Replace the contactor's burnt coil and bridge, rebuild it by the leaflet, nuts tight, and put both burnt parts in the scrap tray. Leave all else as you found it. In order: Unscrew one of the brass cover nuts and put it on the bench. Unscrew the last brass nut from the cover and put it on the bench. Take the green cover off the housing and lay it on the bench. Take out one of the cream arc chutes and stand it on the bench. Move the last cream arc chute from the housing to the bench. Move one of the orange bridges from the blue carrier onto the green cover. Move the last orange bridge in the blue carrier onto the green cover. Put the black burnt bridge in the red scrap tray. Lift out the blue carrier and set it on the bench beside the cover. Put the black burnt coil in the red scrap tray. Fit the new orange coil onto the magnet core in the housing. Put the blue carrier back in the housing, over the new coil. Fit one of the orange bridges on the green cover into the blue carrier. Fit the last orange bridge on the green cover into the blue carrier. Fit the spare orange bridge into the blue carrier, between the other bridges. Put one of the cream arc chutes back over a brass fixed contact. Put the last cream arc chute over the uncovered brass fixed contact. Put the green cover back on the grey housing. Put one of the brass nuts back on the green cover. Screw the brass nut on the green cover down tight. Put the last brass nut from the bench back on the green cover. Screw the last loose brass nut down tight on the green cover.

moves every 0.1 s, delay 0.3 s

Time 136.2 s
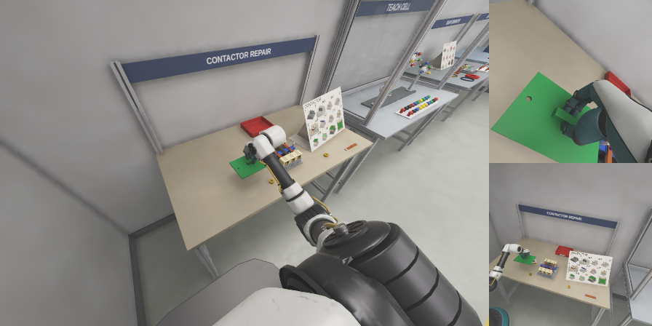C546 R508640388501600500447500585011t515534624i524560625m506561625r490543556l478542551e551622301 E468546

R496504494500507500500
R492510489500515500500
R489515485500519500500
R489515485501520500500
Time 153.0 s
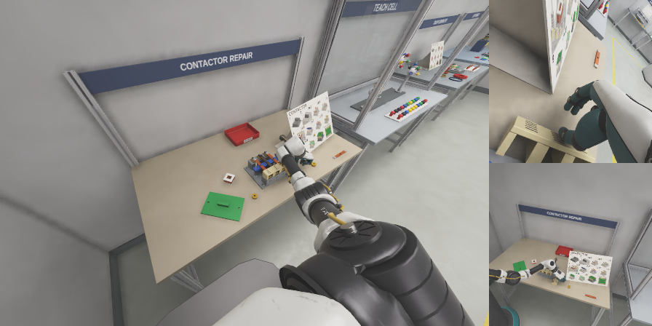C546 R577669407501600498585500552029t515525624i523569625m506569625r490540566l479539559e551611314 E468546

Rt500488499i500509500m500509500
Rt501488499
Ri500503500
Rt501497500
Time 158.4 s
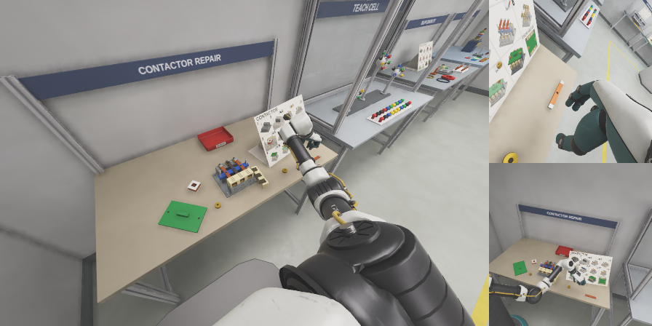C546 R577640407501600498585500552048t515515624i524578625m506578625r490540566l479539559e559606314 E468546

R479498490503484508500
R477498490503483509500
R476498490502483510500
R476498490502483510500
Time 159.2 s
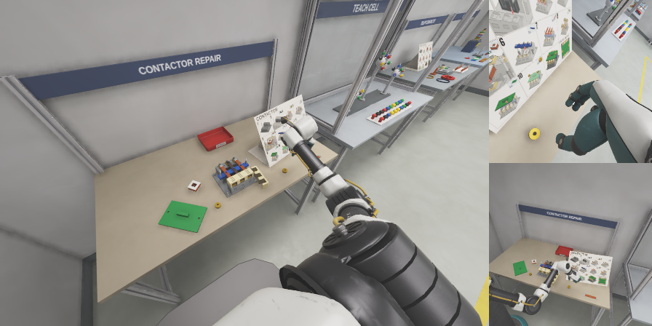C546 R564640403485599501565509576048t515515624i524578625m506578625r490540566l479539559e574606305 E468546

R475498492502483510500
R475498492502483510500
R476498492503482510500
R476499492503482510500
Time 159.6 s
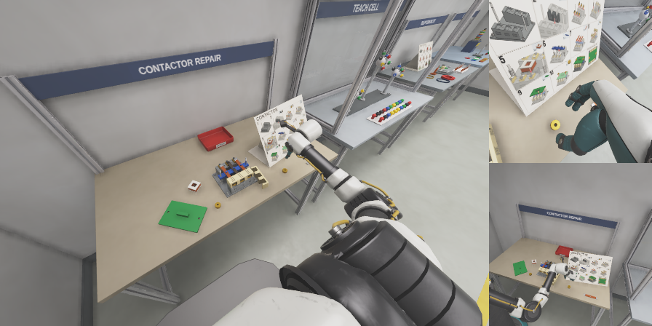C546 R554640400472596500543513589048t515515624i524578625m506578625r490540566l479539559e584602301 E468546

R476499492503482510500
R475499492503483510500
R475499492503483510500
R475499492502483510500
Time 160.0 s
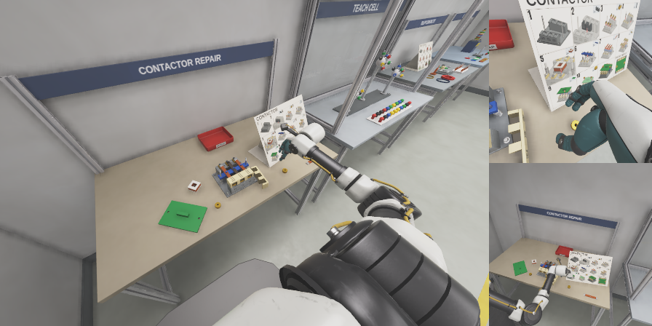C546 R544640397461592495518514597048t515515624i524578625m506578625r490540566l479539559e589597299 E468546

R475499493502482510500
R476500493503483509500
R479500494503483509500
R483501494503483509500
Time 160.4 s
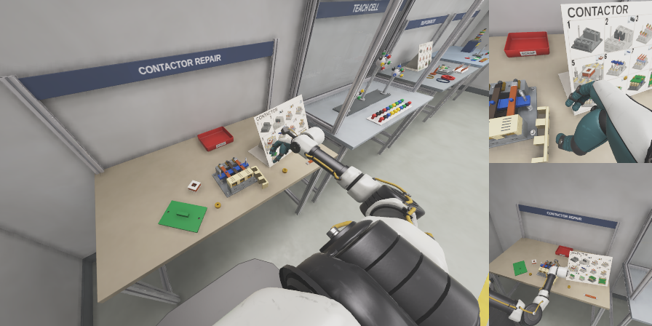C546 R533640393451586487492511599048t515515624i524578625m506578625r490540566l479539559e589597299 E468546

R485503495503485508500
R485507495502488507500
R485518495501492504500
R486527495
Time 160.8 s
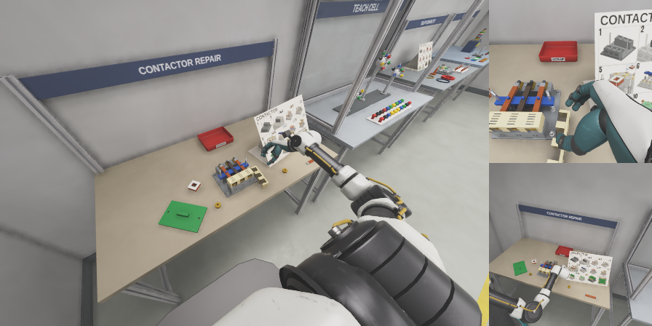C546 R525640391444580477468504595048t515515624i524578625m506578625r490540566l479539559e585599302 E468546

R491531496
R496526498
R499515499
R500506499
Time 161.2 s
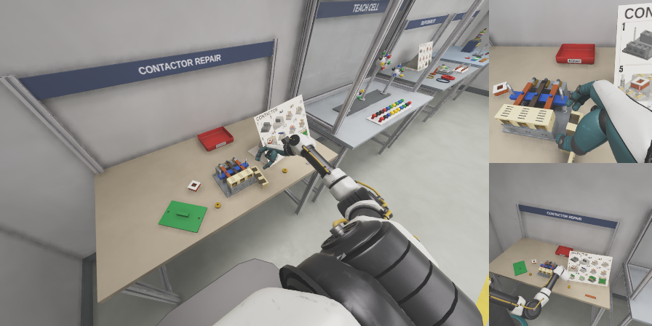C546 R519648389442577472456500590048t515515624i524578625m506578625r490540566l479539559e578606303 E468546

hold
hold
hold
Rt500499500i500503500
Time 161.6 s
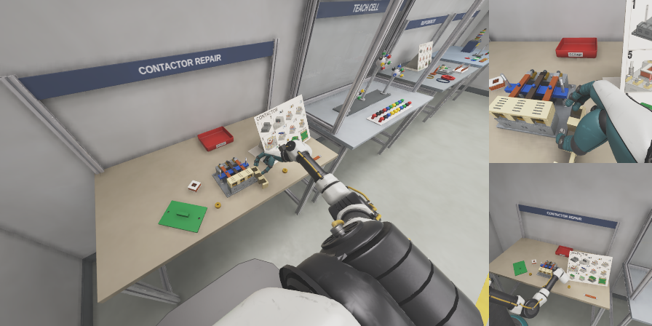C546 R519655389442577472456500590048t515515624i524578625m506578625r490540566l479539559e574609302 E468546

Rt500487501i500517498m500509500r500500504l500500502
Rt498469497i499535492m500527497r498509529l500500515
Rt498458488i498539487m499538491r496544547l497520540
Rt499463482i498534484m498540484r496578535l492562538
Rr498577508l488582508
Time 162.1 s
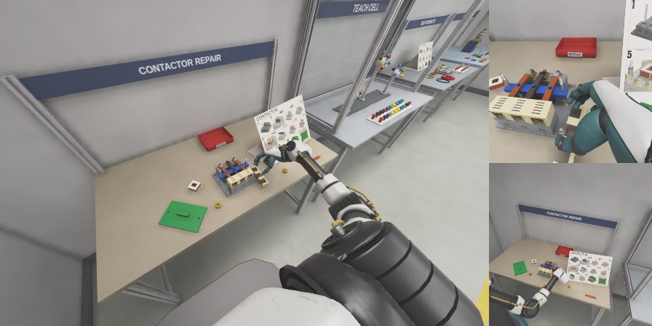C546 R519655389442577472457500590064t515507625i524589624m506584625r490540570l479538561e574609302 E468546

Rt502491491m499513491r502547491l493561487
Rr502520491l499526483
Rr501507496l502508492
Rt500501500i500499501m500501500
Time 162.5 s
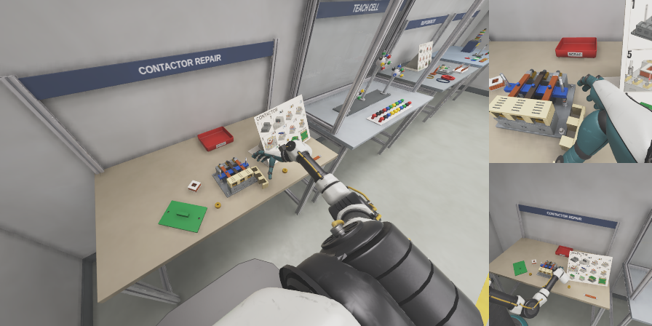C546 R519655389442577472457500590096t514465608i522629608m504628610r486619611l469609598e574609302 E468546

Rt500505505i500494506m500497504r500492504l500502497
Rt500513512i502487512m501489510r499458510l501481514
Rt500519514i502477515m502481514r501420489l505439516
Rt502518511i502482511m502480513r502425465l508421487
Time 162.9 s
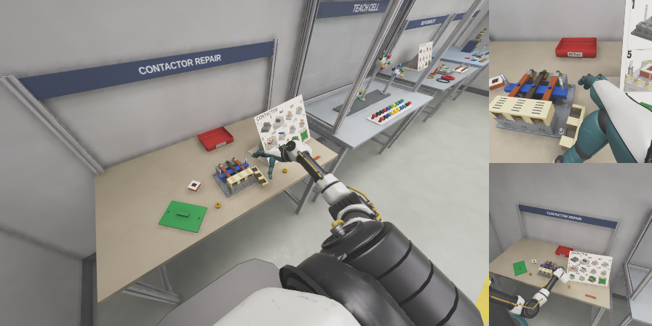C546 R519655389442577472457500590096t515464606i521629608m504630608r488630605l470623585e574609302 E468546

Rt502512506i501489505r503457457l507442460
Rt499506502l503477462
Rr501498490l500498484
Rr500500494l501500494
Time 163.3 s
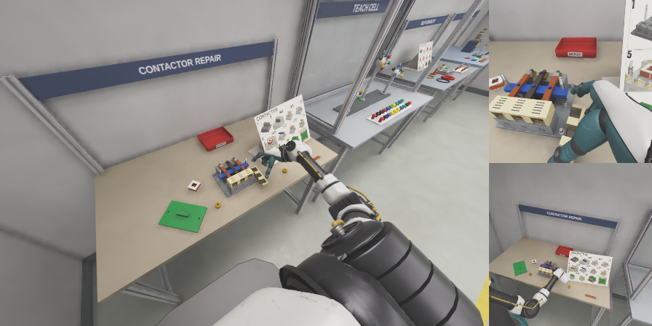C546 R519655389442577472457500590096t516484622i524608623m506610624r489545587l477548590e574609302 E468546

R497499502500501499500t500512502i500484502m500488500
R494502508501503496500t500514502
R492505512501504493500t500514501i500487500m500488500
R491506514501505492500i500497499m500489500
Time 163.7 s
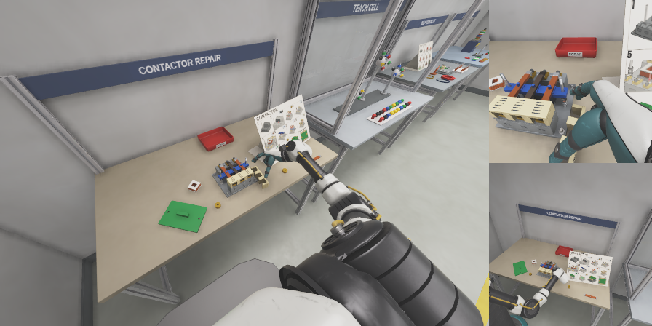C546 R519655389443577472457500590096t515488623i524606624m506606625r490540568l478539561e574609302 E468546

R491506514501505492500i500496500m500495500
R491505513502505492500t500503498i500496500m500495500
R493504510502504493500t500504500i499493500m500495499r500500499
R496501505t501524499i499486499m500485498r500500497l500500498
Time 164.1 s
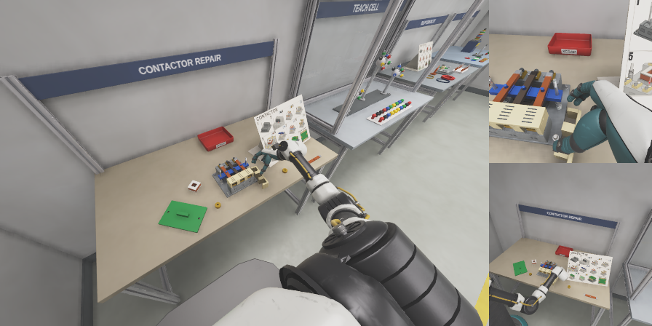C546 R516658394448582476462503592070t515505625i524590625m506589625r490540566l479539560e568612304 E468546

Rt500501500i500501500m500499500r500499500l500499500
R500498499500500500500m500504501r500500501l500500501
Rl500500501
hold
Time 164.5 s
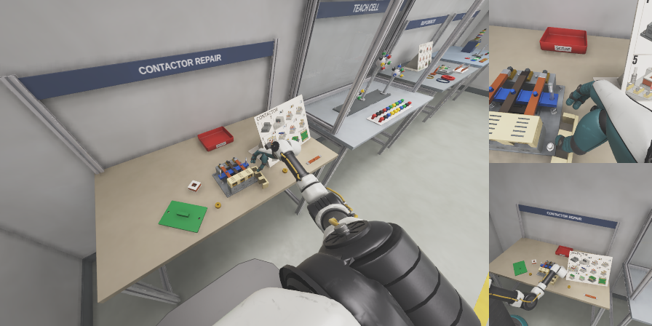C546 R514660398453586479466504594046t515517624i523578625m506579624r490540565l479539559e561614306 E468546

hold
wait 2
R500505498
R500511498
R499514498499499500500
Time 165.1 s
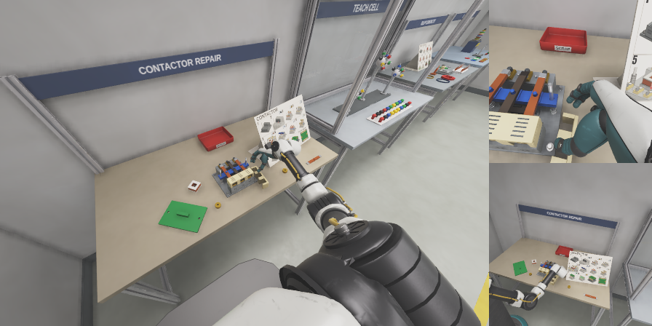C546 R514660398453586479466504594063t515508624i524586625m506586625r490540566l479539560e560614306 E468546

R499512499
R499510499
R500509499
R500508498
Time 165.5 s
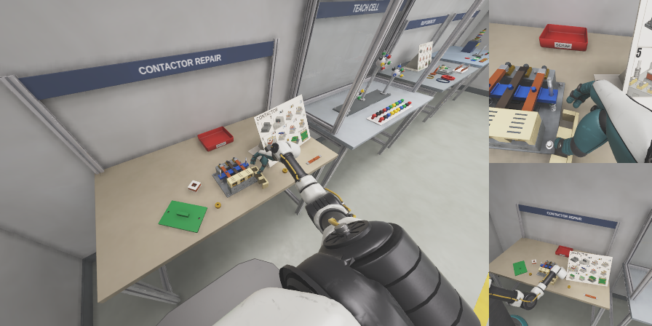C546 R514664398453586478466505594063t515508624i524586625m506586625r490540566l479539560e559615306 E468546

R500507498
R499504498
R499500499
hold
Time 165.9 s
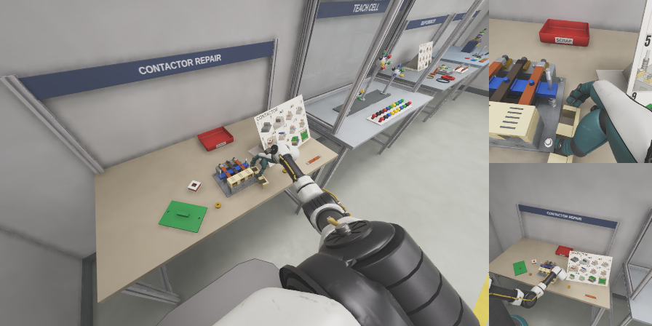C546 R515669398453586478465505594063t515508624i524586625m506586625r490540566l479539560e557615307 E468546

hold
Rt500506500i500495500m500495500
hold
Rt500506500i500495500m500495500
Rt500504500i500495500m500495500
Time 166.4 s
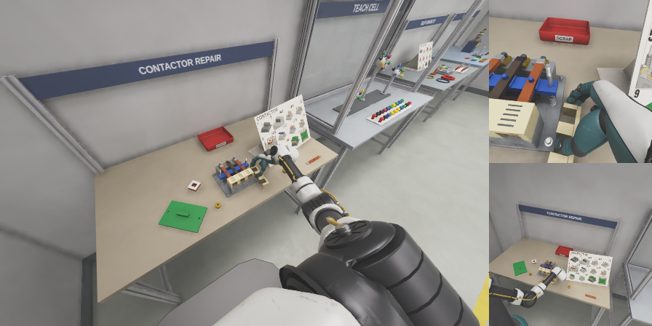C546 R514670398453586478465505594063t515508624i524586625m506586625r490540566l479539560e556615307 E468546

Rt500499500i500499500m500499500
Rt500506500i500498500m500497499r500500499l500500499
Rt501514498i499495499m500494498r500500497l501500497
Rt501520497i499492499m500491498
Rt501518497i499492499r500500497l501501497
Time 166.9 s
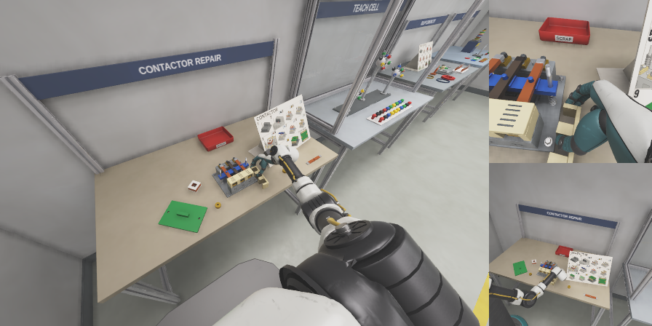C546 R514670398453586478465505594053t515512624i524580625m506581626r490540566l479539560e556615307 E468546

Rt501519497i499490499m500489498r500500497l501500497
Rr500500497l500500498
Rr500500497l500500498
R500496499r500500497l500500498
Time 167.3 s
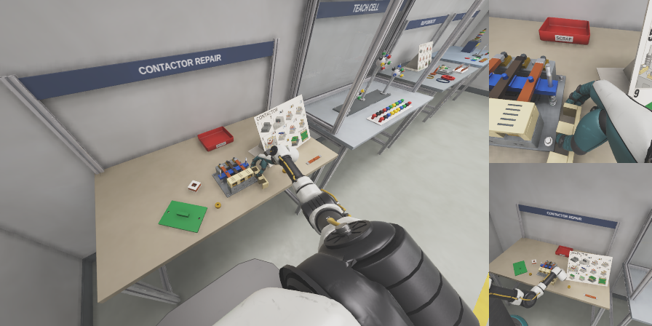C546 R515670398453586478465505594049t515515624i523579625m507581625r490540563l479540556e556615307 E468546

R500493499
R501490499m499490498r500501498l500501498
R501487499
R500485499
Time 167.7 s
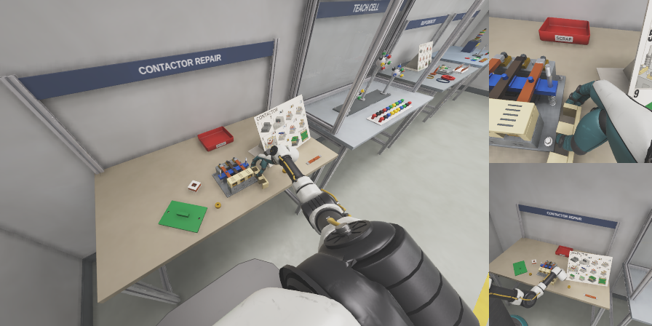C546 R515670398453586478465505594049t515515624i523578625m507580625r490540559l479540553e556615307 E468546

R500483499t502519497i500491499r499501499l500501499
R501485499
hold
Rr500501499
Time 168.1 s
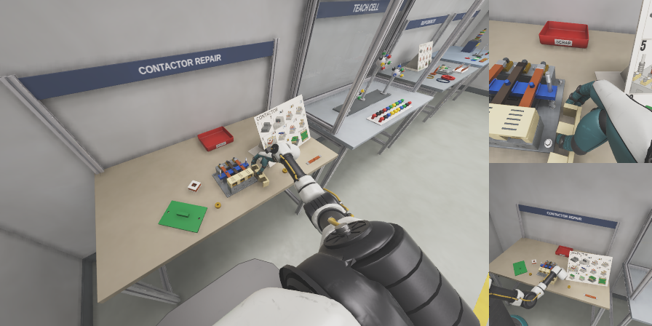C546 R515666398453586478465505594049t514515624i523578625m506580625r490541557l478541552e558615307 E468546

hold
hold
R499497498501496498500
R499496498501492497500
R501495498502487496500
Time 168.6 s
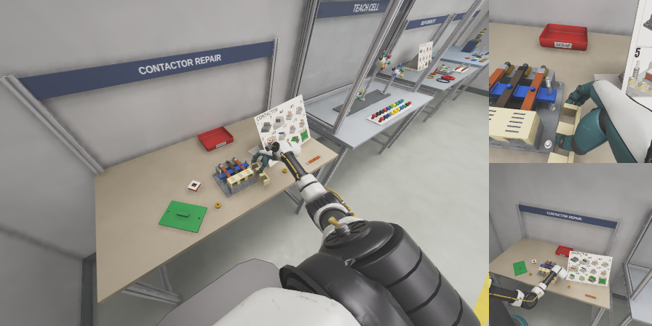C546 R515663398453586478465505594049t514515624i524578625m506580625r490542556l478541551e559614307 E468546

R503495498503485496500
R507494497504483495500
R510493497504484495500
R512492497504484495500
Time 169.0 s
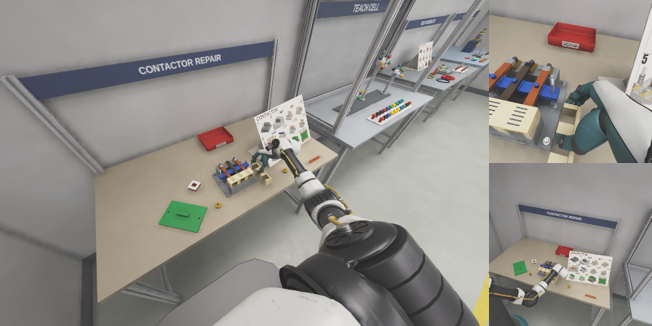C546 R516663398460588474454505589049t514515624i524578625m506580625r490542556l478541551e558613309 E468546

R513493496504484495500
R513493495505484495500t503520497i499491499r500501499
R513493495506484495500
R512494494507485495500
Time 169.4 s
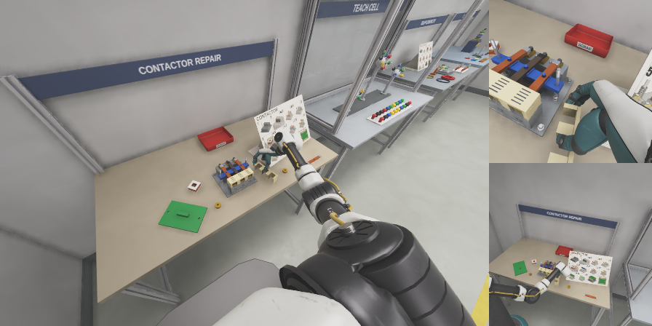C546 R520661397472592472436504576049t514515624i524578625m506580625r490542556l478541551e557609313 E468546

R511494494507485495500
R510495493508485495500
R508495493509486495500
R507496492509486495500
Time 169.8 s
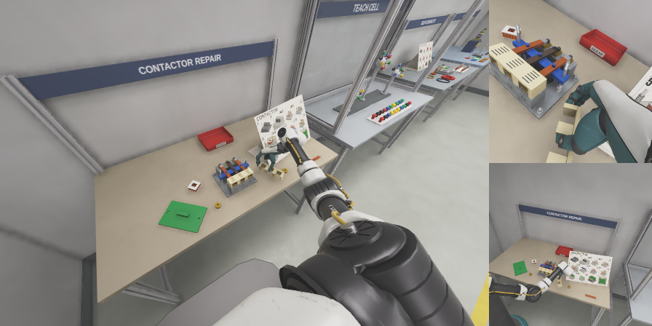C546 R526660395484595475421503561049t516515624i524578625m506580625r490543556l478541551e557607315 E468546

R505496491510486496500
R504498491510486496500
R502498491511487497500
R500499490511488498500
